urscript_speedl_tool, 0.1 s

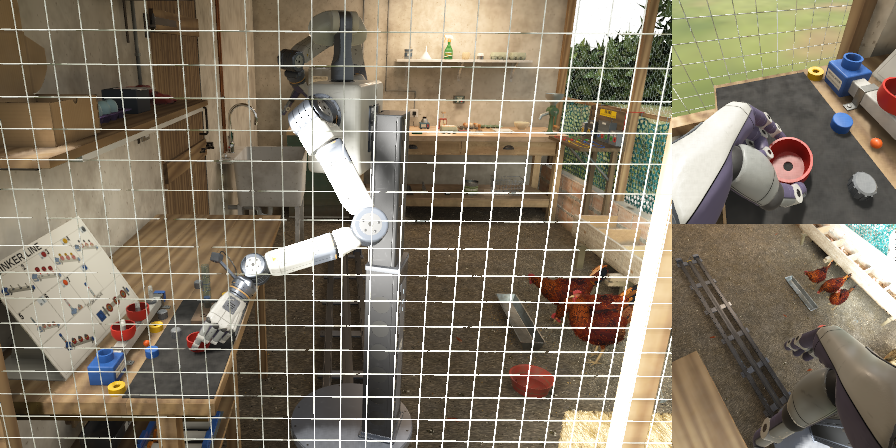R -141 221 2012, -34 92 19, 82 18 55, 96, tips 15 -12 123, 21 106 124, 4 106 125, -13 107 122, -28 104 102. L -340 690 1192, -60 80 3, 4 0 100, 36, tips 15 -11 124, 15 -81 126, 6 -43 74, -10 -40 66, -21 -39 59. Base. Camera 1571, 0 31 95, 100 -1 0

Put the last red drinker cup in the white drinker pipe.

speedl(in_tool([0.000, 0.000, 0.000, 0.00, 0.00, 0.00]), a=5) # right
rq_move(0) # right
set_thumb([0.000, 0.000, 0.000]) # right
set_index([0.000, 0.000, 0.000]) # right
set_middle([0.000, 0.000, 0.000]) # right
set_ring([0.000, 0.000, 0.000]) # right
set_little([0.000, 0.000, 0.000]) # right
speedl(in_tool([0.000, 0.000, 0.000, 0.00, 0.00, 0.00]), a=5) # left
rq_move(202) # left
set_thumb([-0.001, -0.029, 0.000]) # left
set_index([0.000, 0.025, 0.000]) # left
set_middle([0.000, 0.000, 0.000]) # left
set_ring([0.000, 0.000, 0.000]) # left
set_little([0.000, 0.000, 0.000]) # left
set_base([0.000, 0.000, 0.00])
